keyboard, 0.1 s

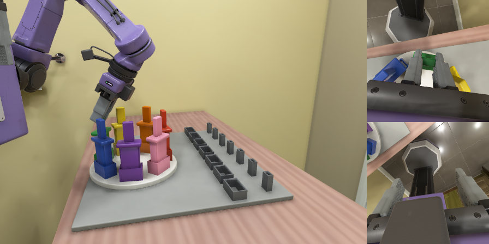R -272 -3 297, 0 100 0, -14 0 -99, 94. L -222 148 590, -52 85 7, 11 -1 99, 23. Base. Camera 1174, 0 27 96, 100 1 0

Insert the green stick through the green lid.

L> z15
